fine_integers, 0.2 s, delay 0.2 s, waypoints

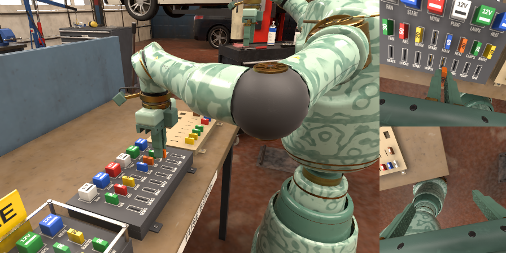R 331 -241 300, 0 0 -100, 0 -100 0, 110. L 430 378 111, 0 0 -100, 0 -100 0, 8. Base. Camera 172 838 427, 33 -84 -43, -93 -36 -1
33069,-24147,29986,-31407,-1,23,11000,42982,37800,11129,31372,-16,-68,770,0,0,0

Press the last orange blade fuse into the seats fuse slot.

33071,-24092,29962,-31417,-1,15,11000,43023,47254,10673,31411,10,0,0,22,-17,5
